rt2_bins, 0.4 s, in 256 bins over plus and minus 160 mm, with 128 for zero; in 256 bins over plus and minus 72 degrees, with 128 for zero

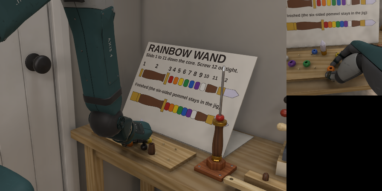R 636 -19 26, 49 46 -74, 68 -73 0, 7, tips 15 31 125, 15 62 126, 6 44 73. Camera -128 -325 434, 90 32 -31, 33 -94 0

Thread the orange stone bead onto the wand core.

0 128 128 132 128 128 128 255 128 129 128 128 127 128 128 128 126
